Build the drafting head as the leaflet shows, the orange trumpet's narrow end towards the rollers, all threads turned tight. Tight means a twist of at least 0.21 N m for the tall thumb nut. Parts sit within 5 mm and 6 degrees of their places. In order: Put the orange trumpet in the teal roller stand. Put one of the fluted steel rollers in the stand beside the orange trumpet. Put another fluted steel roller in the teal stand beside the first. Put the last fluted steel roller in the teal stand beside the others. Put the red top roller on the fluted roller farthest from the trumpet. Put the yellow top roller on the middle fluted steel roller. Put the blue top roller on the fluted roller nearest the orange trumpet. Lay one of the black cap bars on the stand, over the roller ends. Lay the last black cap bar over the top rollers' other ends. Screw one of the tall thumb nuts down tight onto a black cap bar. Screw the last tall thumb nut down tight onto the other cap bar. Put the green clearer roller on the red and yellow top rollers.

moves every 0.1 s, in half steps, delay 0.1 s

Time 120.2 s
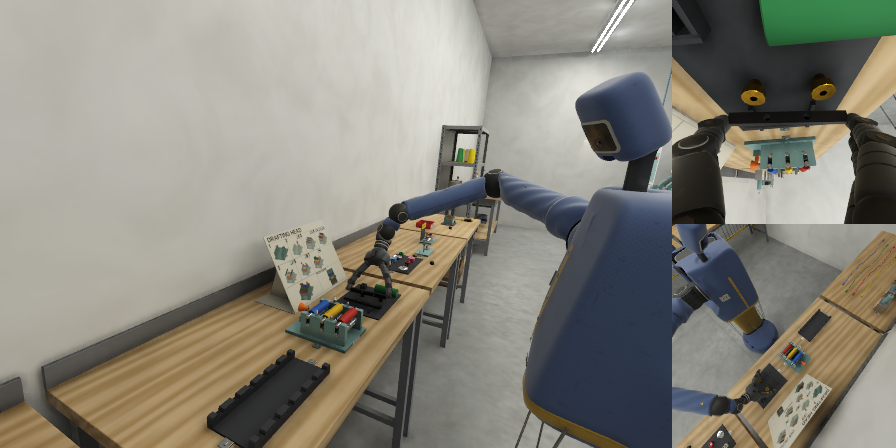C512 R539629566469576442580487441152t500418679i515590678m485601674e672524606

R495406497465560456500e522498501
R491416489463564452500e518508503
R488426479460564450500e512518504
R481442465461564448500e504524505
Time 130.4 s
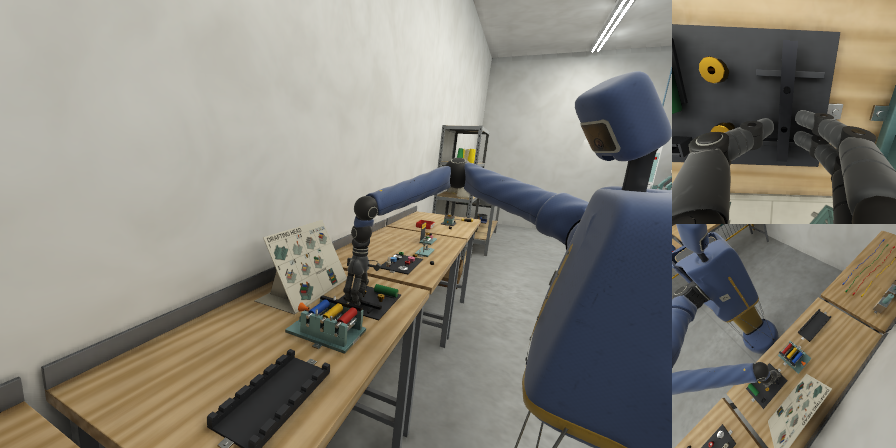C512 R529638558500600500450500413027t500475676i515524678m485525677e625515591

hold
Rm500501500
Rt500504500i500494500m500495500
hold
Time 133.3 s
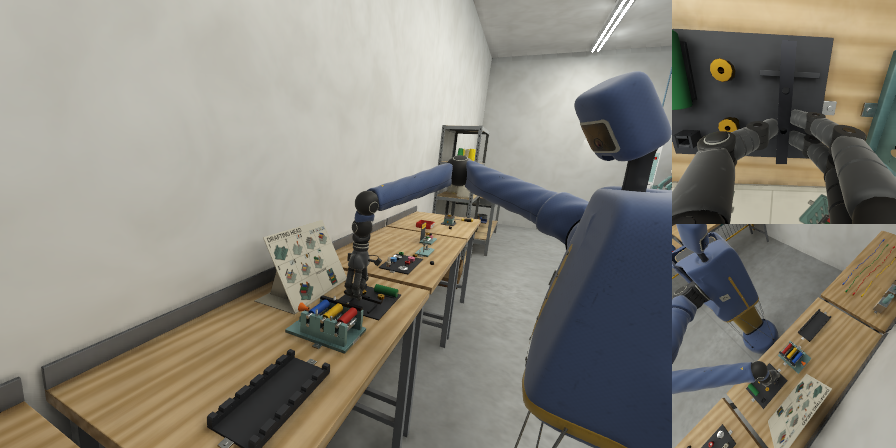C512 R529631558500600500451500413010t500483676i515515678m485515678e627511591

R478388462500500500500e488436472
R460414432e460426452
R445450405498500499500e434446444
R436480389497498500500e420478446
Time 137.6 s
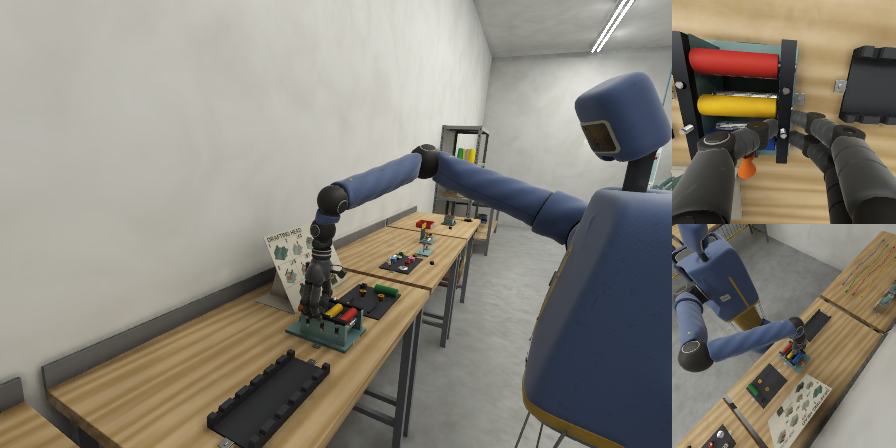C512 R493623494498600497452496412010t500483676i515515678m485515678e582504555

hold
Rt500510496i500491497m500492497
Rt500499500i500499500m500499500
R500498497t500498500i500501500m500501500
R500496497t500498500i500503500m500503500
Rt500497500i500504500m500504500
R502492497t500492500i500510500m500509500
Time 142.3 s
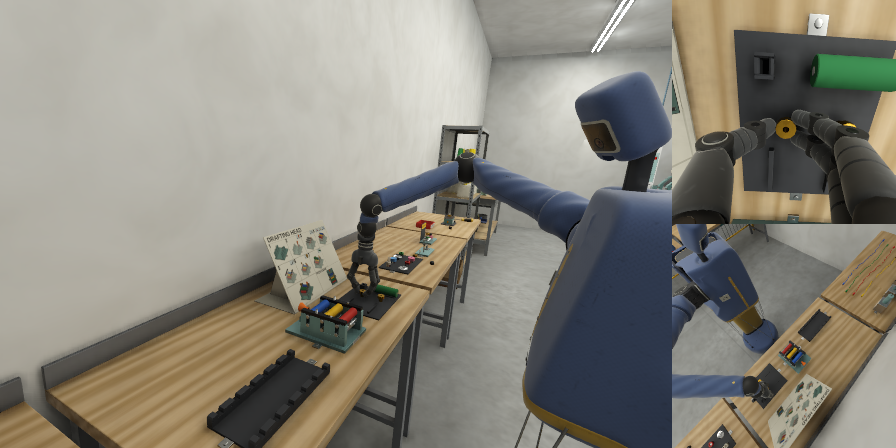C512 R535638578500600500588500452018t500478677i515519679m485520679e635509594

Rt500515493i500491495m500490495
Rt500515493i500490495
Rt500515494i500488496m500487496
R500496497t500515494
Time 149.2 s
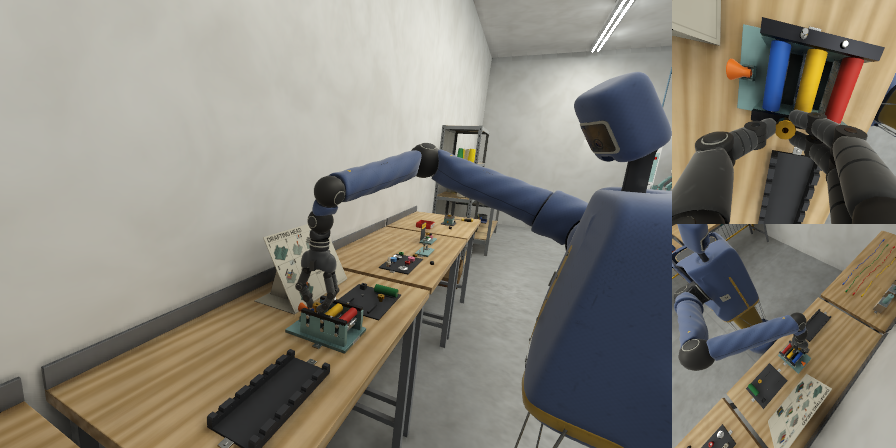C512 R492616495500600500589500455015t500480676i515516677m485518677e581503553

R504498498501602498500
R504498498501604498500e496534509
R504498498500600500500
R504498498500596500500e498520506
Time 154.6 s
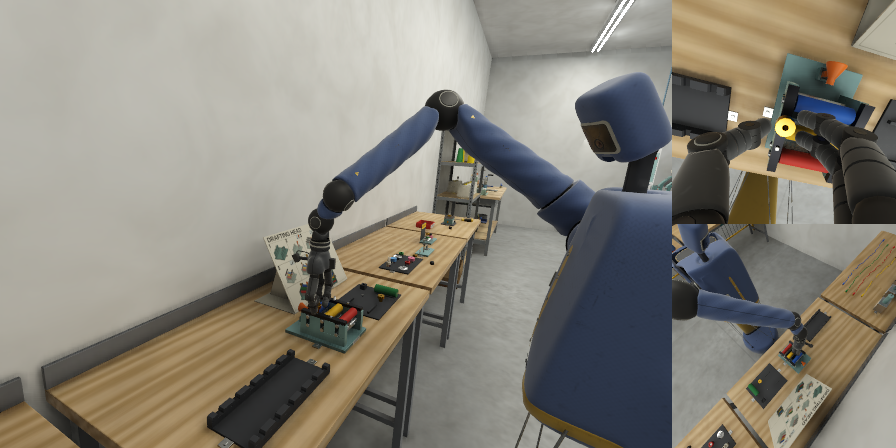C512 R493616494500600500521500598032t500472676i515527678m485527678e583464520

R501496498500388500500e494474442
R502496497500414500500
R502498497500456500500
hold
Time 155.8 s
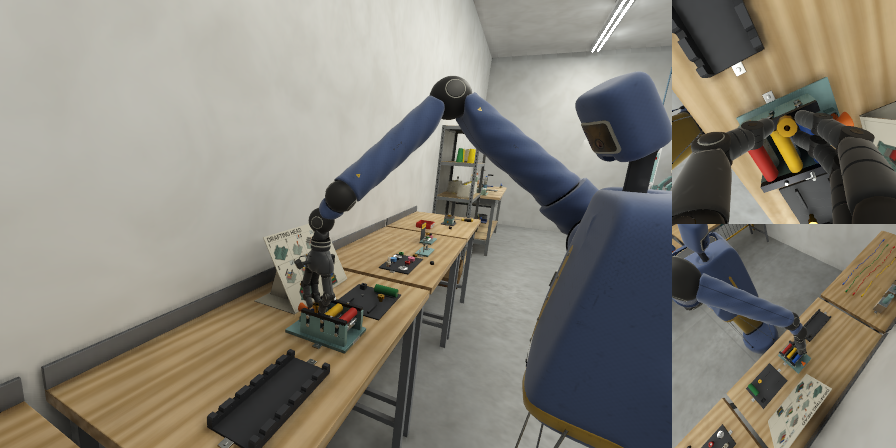C512 R493616494500600500445500584021t500478677i515522679m485521678e583458509

R501500496500528500500t500508495i500493496m500495496e498534552
R499500494500550500500t500517491i500486493m500488494e498552579
R498500496500576500500t500520490i500482492m500484493e496562585
R500498497500594500500t500521491i500481493m500483494
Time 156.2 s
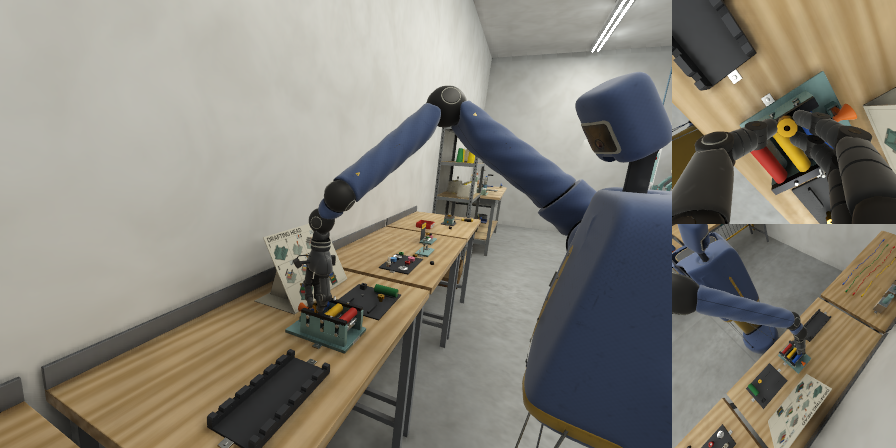C512 R493616494500600500464500593016t500481675i515521678m485519677e583464520

R500498497500604500500
R498498499501606498500m500485495
R498498499501608498500t500521490
R498498499500608500500
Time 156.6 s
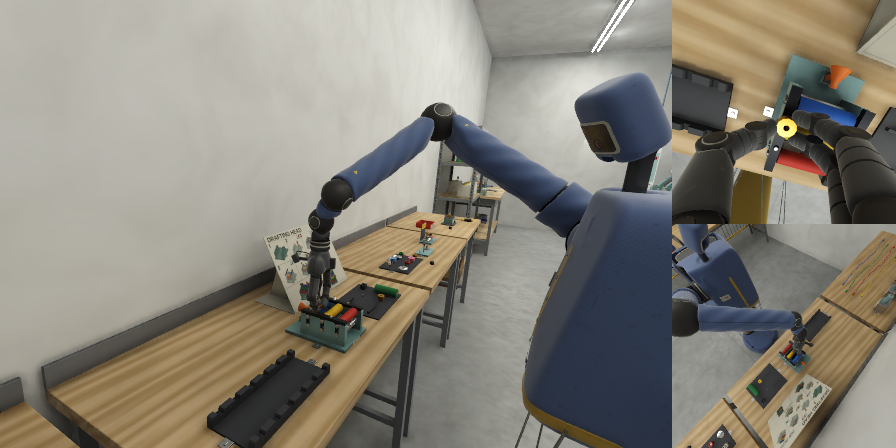C512 R492616494500600500533500594014t500481675i515519677m485517677e583474532

R500498500502610501500
R502498501501608498500e494542530
R502498501501610498500
R502498501500608500500
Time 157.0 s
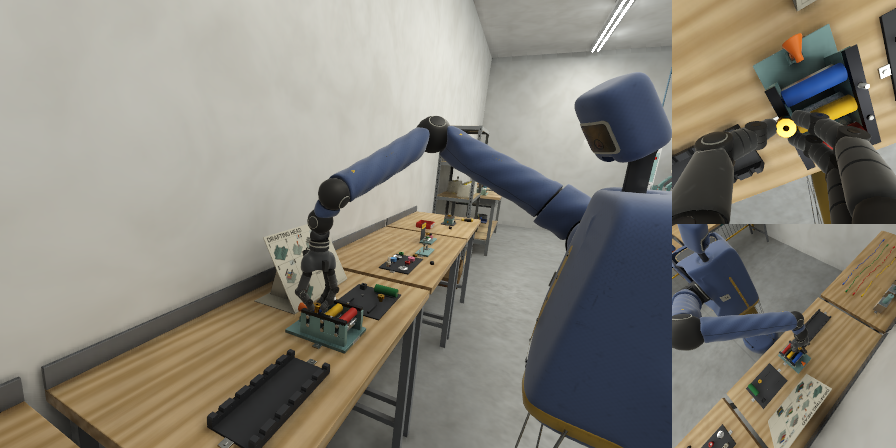C512 R492616494500600500590500544015t500480675i515519677m485516677e582483540

R502498501500608500500
R503500502500602500500e494540523
R504500501501594498500e494522508
R504498501501592498500
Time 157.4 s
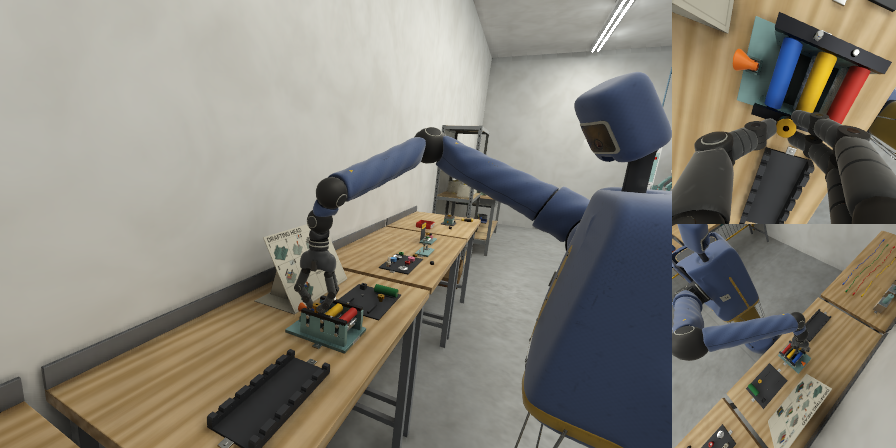C512 R491616495500600499595500469014t500480675i515519677m485516677e582491547

R506498499501596498500e495530514
R507500500500600500500
R507500500500602500500
R508500499501604498500e496538517
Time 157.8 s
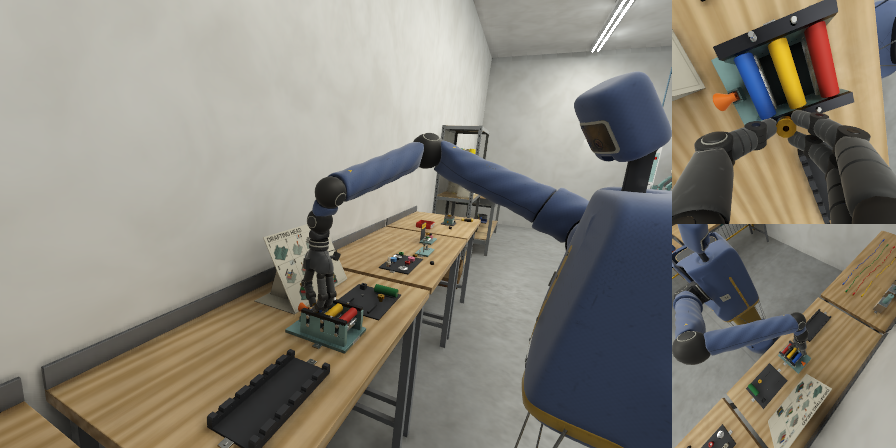C512 R492616495500600499554500416014t500480675i515519677m485516677e582496550

R508500499501604498500
R508500496501604498500
R508500496501602498500e496536512
R509500494501602498500e496532509
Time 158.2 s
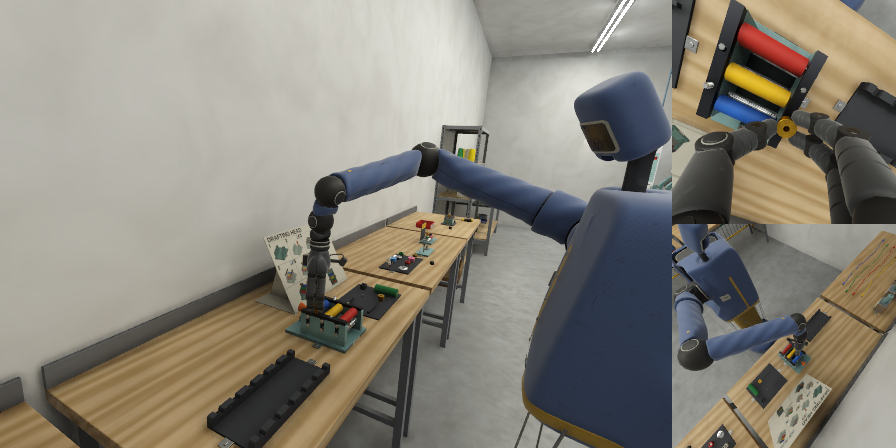C512 R492616496500600499482499402014t500481675i515519677m485517677e581504554

R507500493500604500500e496532509
R507500493500602500500
R506500492501600498500
R506500492501596498500e492528501
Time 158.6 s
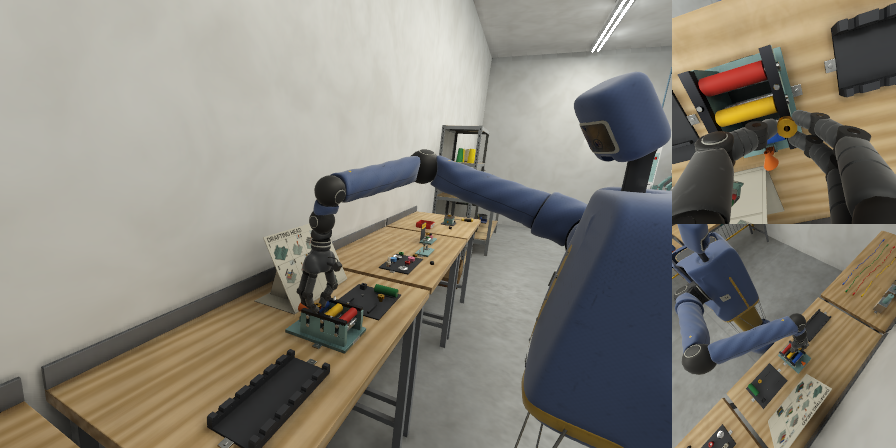C512 R493616496499600499420499440014t500482675i515520678m485517677e581510557

R504500491501592498500e494494491
R503500492500586500500e496490492
R503500492500556500500
hold
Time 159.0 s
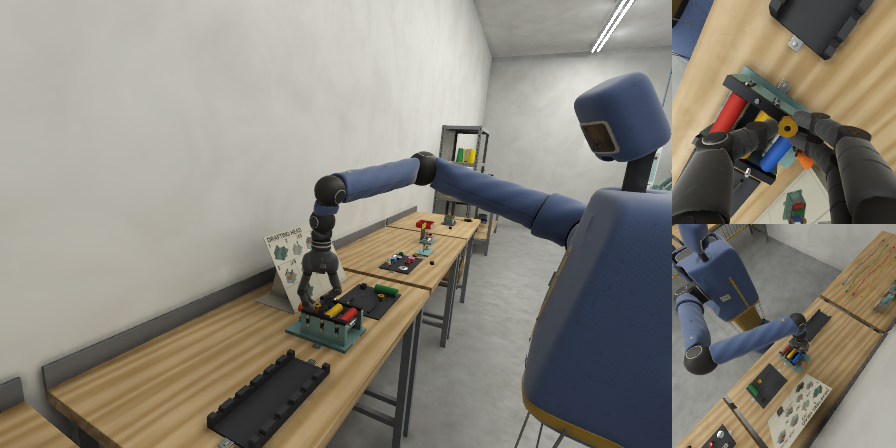C512 R493616495500600500400500502014t500482675i515520678m485518677e581510557

hold
hold
Rt500511496i500489497m500491497e494492491
R499500494501494498500t500501500i500499500m500499500e495482487
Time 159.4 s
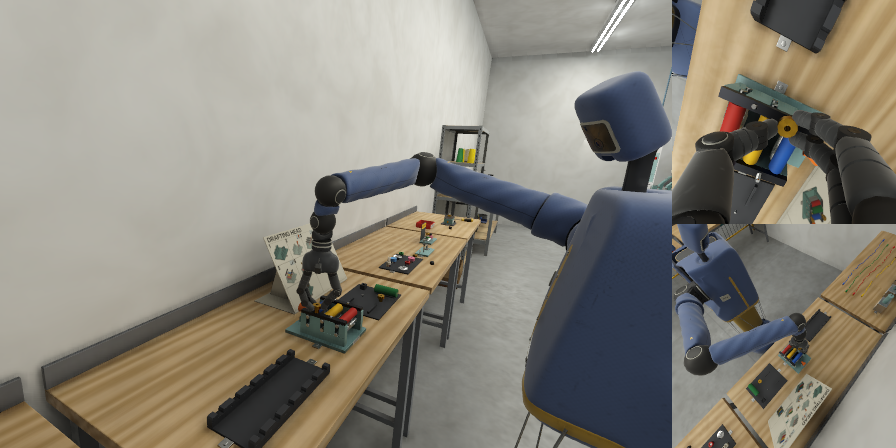C512 R493616495499600500401499513014t500482675i515520678m485518677e581511557

R499498494501482498500t500499500i500501500m500501500e497468483
R501500496500464500500t500498500i500503500m500503500
R501500496500436500500t500497500i500503500m500504500
R500500497500410500500t500495500i500505500m500506500
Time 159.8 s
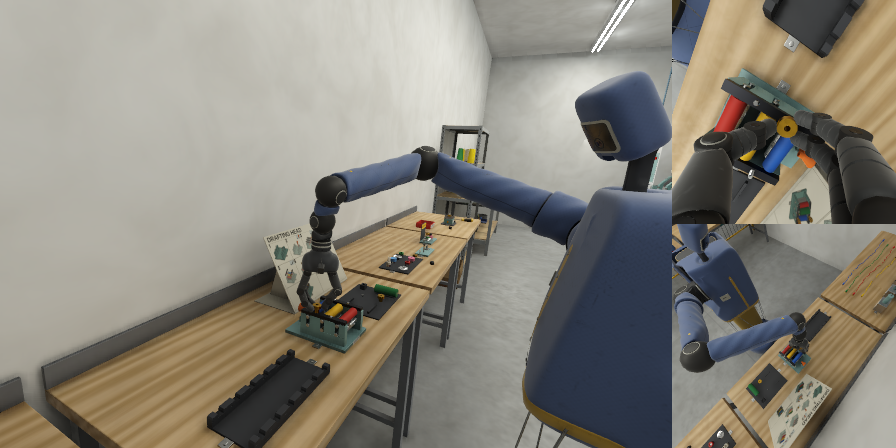C512 R493616495499600500400499496019t500479675i515523678m485520677e581506555

R499498494500398500500t500494501i500504500m500507501
R500498497500398500500i500502500
R498496499500398500500t500497501m500502500e498470482
R498496499500398500500
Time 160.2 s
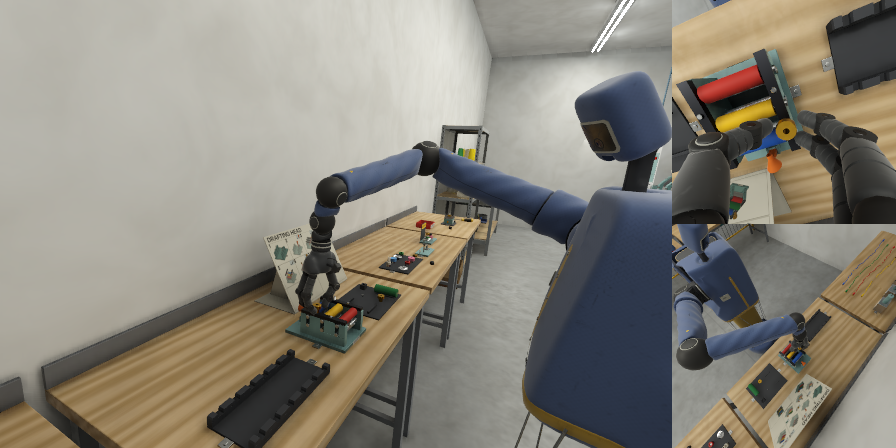C512 R493616495499600500427499431030t500474676i515527678m485526678e581502553

R500496497500396500500
R500498497500396500500t500499500e498468479
R498498499500396500500
R497496498500394500500
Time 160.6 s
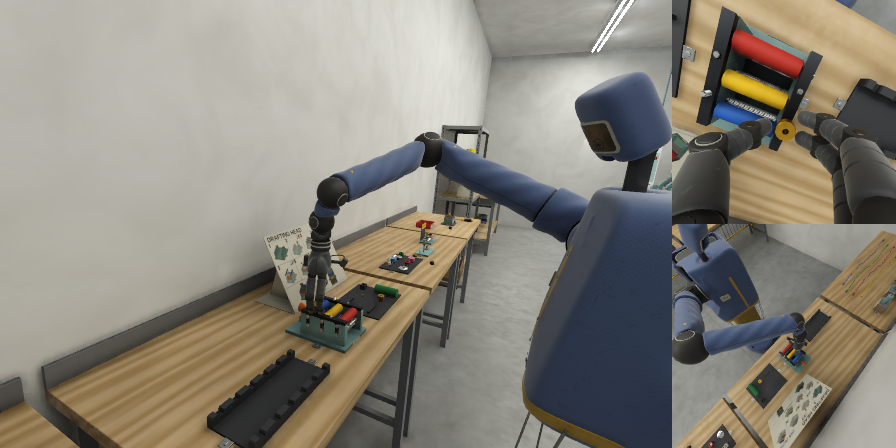C512 R493616495500600500493500400032t500472677i515527678m485526678e582494549

R498498496500392500500e498466472
R498498496500394500500
R501496496502394501500
R500496497502394501500e499462467
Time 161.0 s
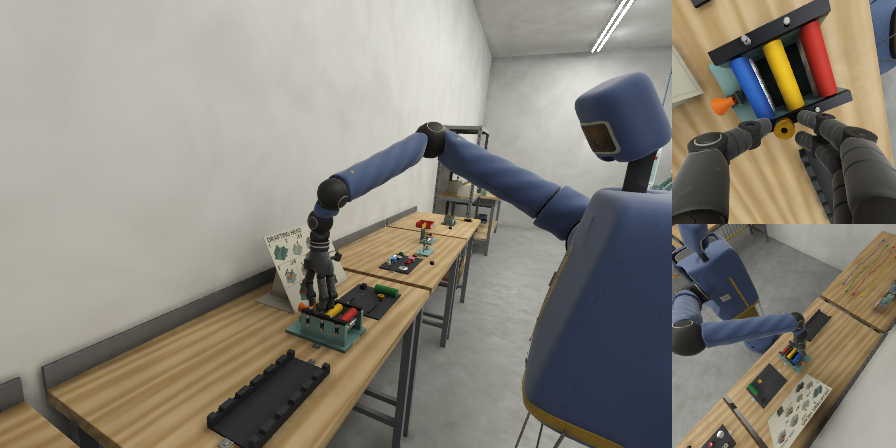C512 R492616495500600500572500430032t500472677i515527678m485526678e582484542

R501496496500394500500
R499498494500394500500e498464462
R499498494500392500500
R501496496500390500500
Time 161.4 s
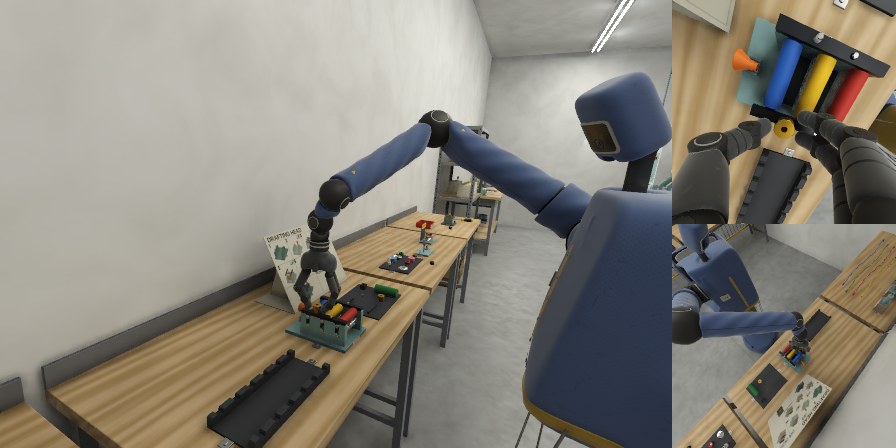C512 R492616495500600500599500489032t500472677i515527678m485526678e582478536

R501496496500390500500e498464457
R502496497500390500500
R501498496500388500500
R502498497500390500500e497468452
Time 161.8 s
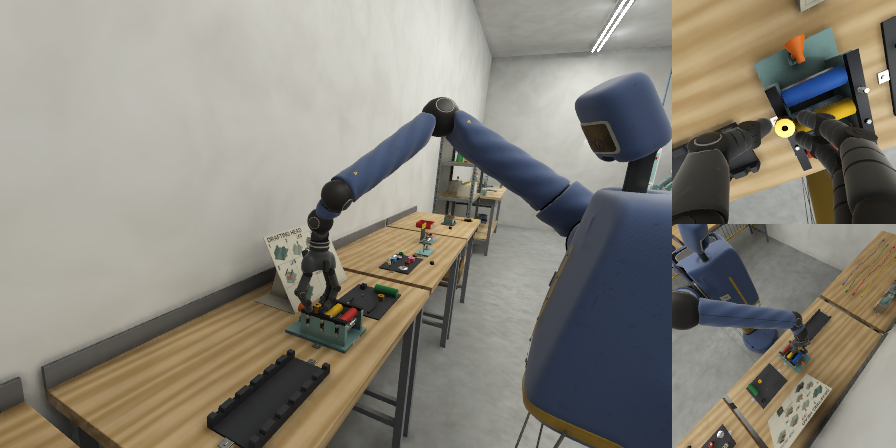C512 R492616494500600501577499564032t500472677i515527678m485526678e582469527

R502498497500390500500
R502496497500388500500
R502496497500388500500
R501496498500386500500e496476443
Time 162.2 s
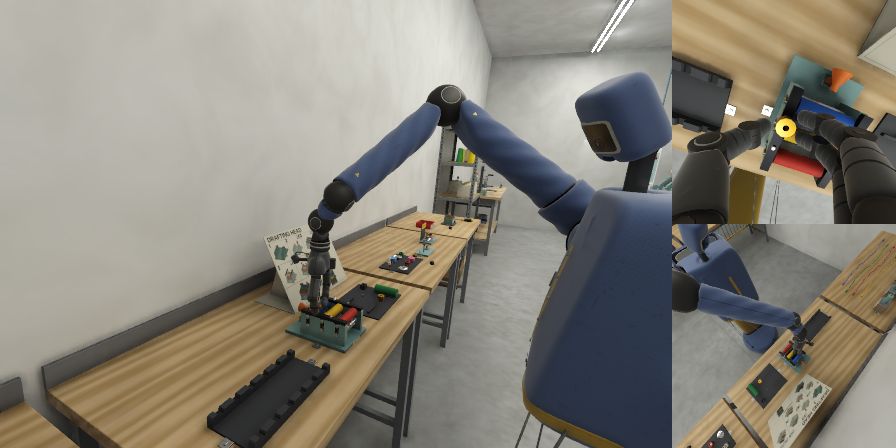C512 R493616494500600501507499600032t500472677i515527678m485526678e582462516

R502498497500388500500
R502498497500418500500
R503498500498462499500
hold
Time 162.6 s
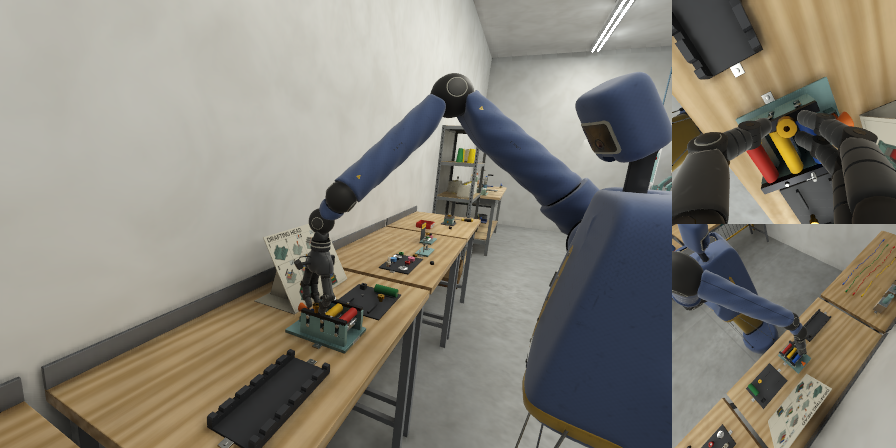C512 R493616494500600501444499583032t500472677i515527678m485526678e582457505

R500498500
Rt500502500i500498500m500499500
Rt500510500i500490500m500491500
R502496494502502501500t500512500i500488500m500489500e496506512
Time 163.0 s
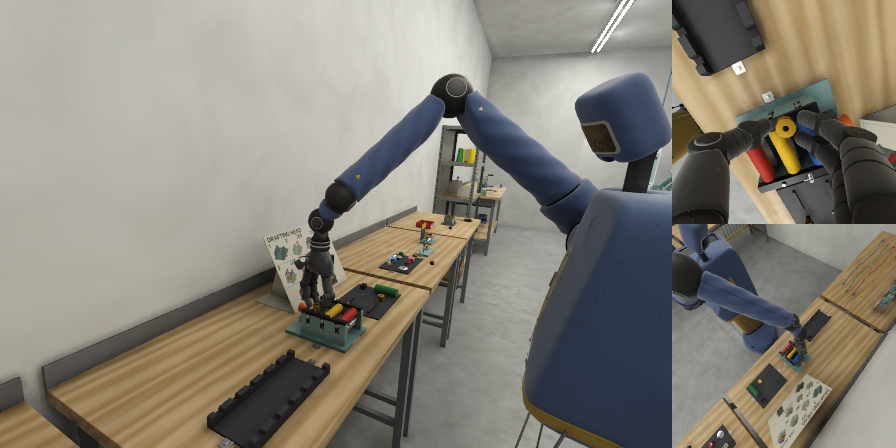C512 R493616494500600500443500582030t500473677i515526678m485526678e582457505

R503498495502506501500t500511500i500489500m500488500
R502498497500508500500t500503498i500497498m500498499
R501500496500522500500t500511494i500490495m500492496
R501500496500542500500t500520490i500483492m500486493
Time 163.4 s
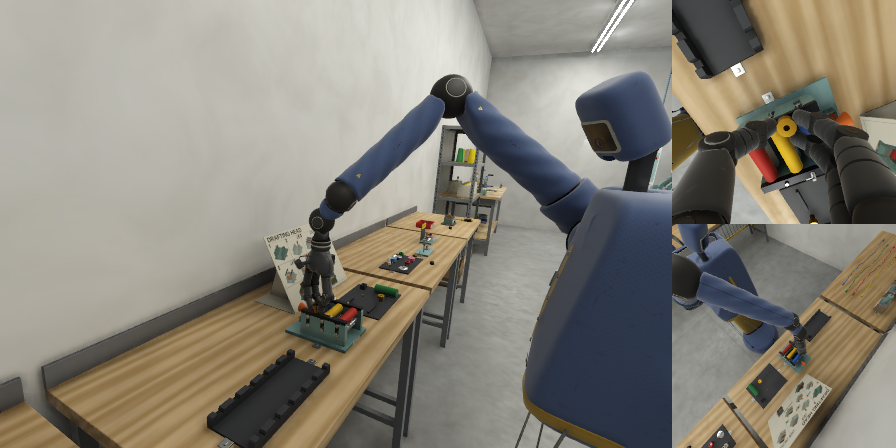C512 R493616494500600500447500585018t500480677i515520679m485520679e582457507

R500498497500570500500t500522489i500481492m500484493
R500498497500596500500
R498496499500610500500t500522490i500479492m500483494
R498496499500614500500e496540554
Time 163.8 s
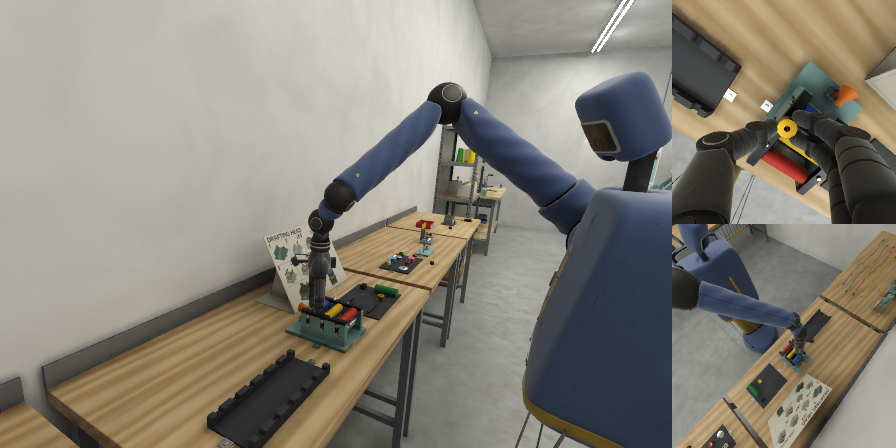C512 R492616494500600500500500600015t500482675i515520678m485518677e582461514

R498498499500616500500
R498498499500614500500
R500498500500612500500e494544550
R502498501500610500500
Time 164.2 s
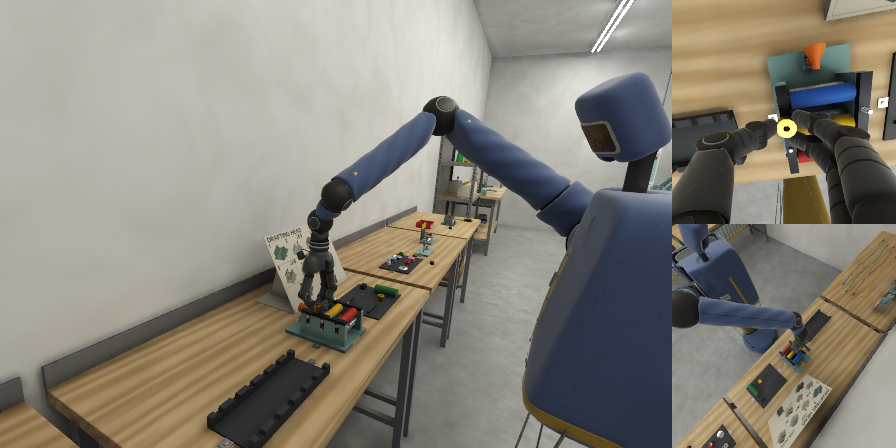C512 R492616494500600500573500568014t500481676i515519678m485517677e582469526

R502498501500610500500
R502498501500610500500e494546540
R502498501501608498500
R504498501501608498500
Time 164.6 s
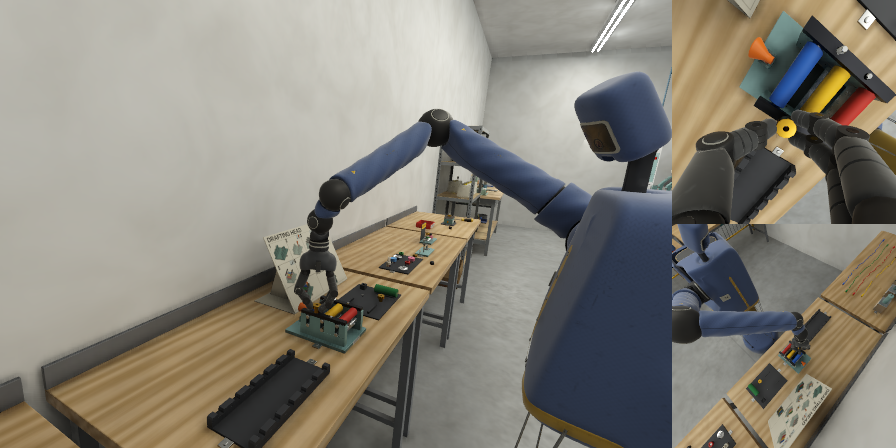C512 R491616495500600500600500496015t500481676i515518678m485517677e582477536

R504498501500610500500e496546537
R504498501500608500500
R506500499500608500500
R506500499501606498500e494544525
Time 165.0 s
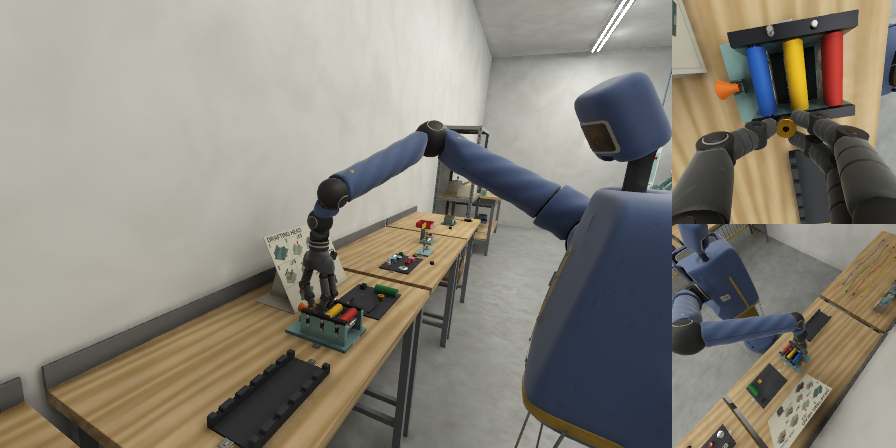C512 R492616495500600500568500427015t500480676i515518678m485517677e582485543

R507498497501606498500
R507500497501606498500
R507500497500604500500e497542522
R508500496500604500500
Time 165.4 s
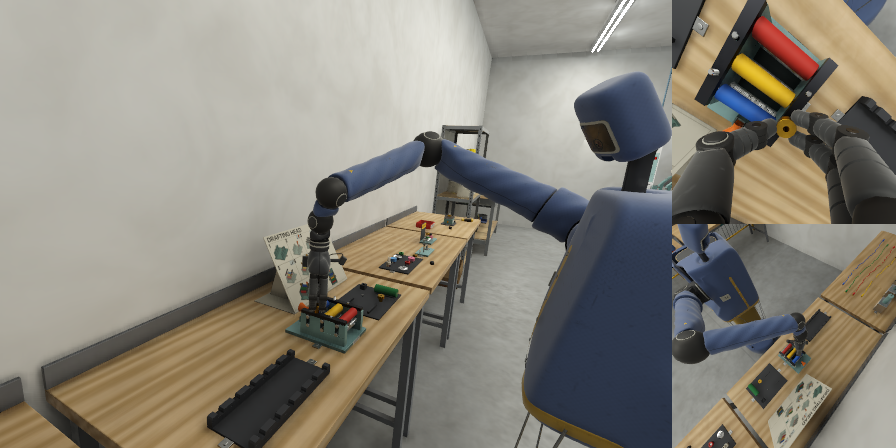C512 R492616495500600500499500400014t500481676i515518678m485517677e582494549

R508500496500604500500
R506500495501602498500e494540515
R506500495501604498500e493534510
R506500492500604500500e493536510
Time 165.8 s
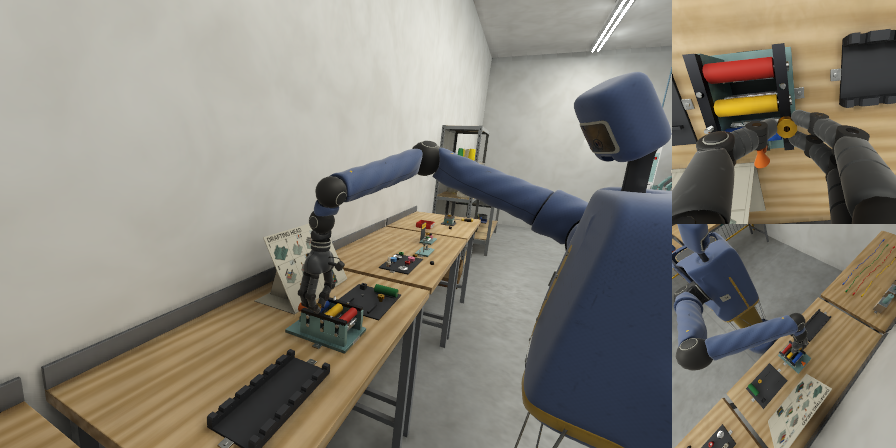C512 R493616495500600500431500427014t500481676i515519678m485518678e582501553

R506500492500604500500e495538511
R505500493500602500500e491540509
R503500492501594498500e491536506
R503500492501558498500e493520500
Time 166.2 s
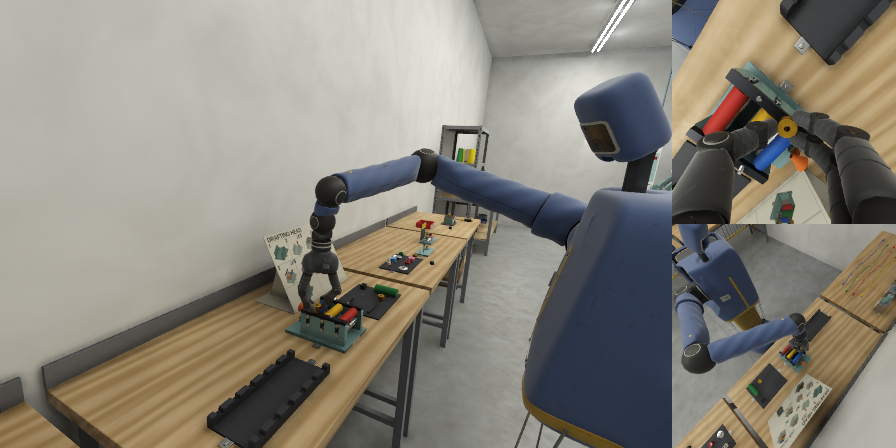C512 R493616495499600500400499500014t500482676i515519678m485518678e581510556

R502500494500522500500
hold
hold
Rt500516493i500485494m500488495e494492491
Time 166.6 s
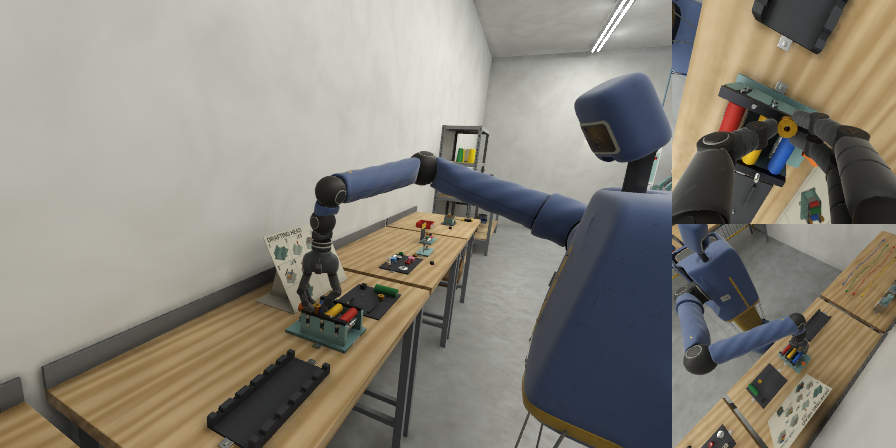C512 R493616495499600500401499511014t500482676i515519678m485518678e581510557

R499500494501494498500t500505499i500496499m500496499e495480487
R501500496501480498500t500499500i500501500m500501500e497468483
R501500496500464500500t500498500i500502500m500502500
R500500497500436500500t500497500i500503500m500503500
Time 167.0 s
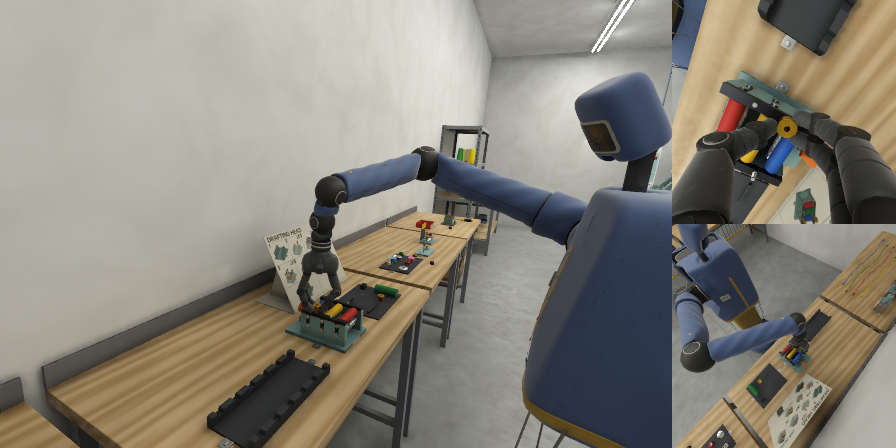C512 R493616495500600500400500502018t500480676i515521679m485520678e581506555

R500500497500412500500t500496500i500504500m500504500
R500498497500400500500t500493500i500505500m500507500
R500496497500398500500m500507500
R498496499500398500500i500502500m500504500e498470482
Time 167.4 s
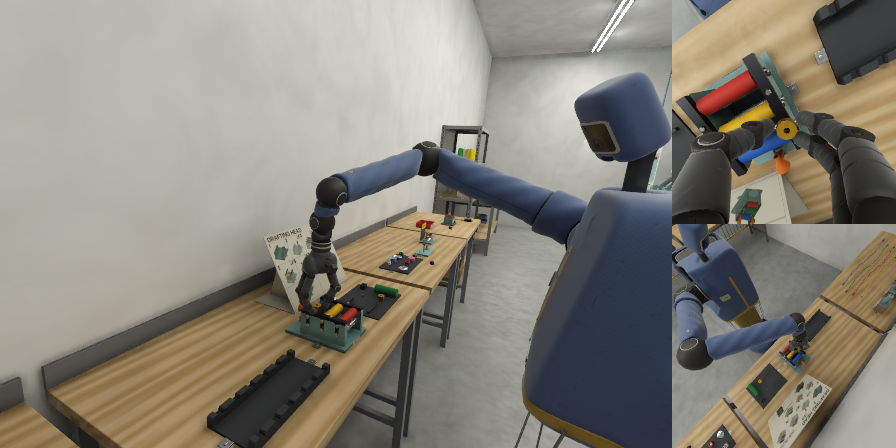C512 R493616495499600500417499444028t500475676i515526678m485525678e581502553

R500498497500398500500m500501500
R498496499500398500500m500499500
R500498497500396500500e497468476
R497498498500396500500
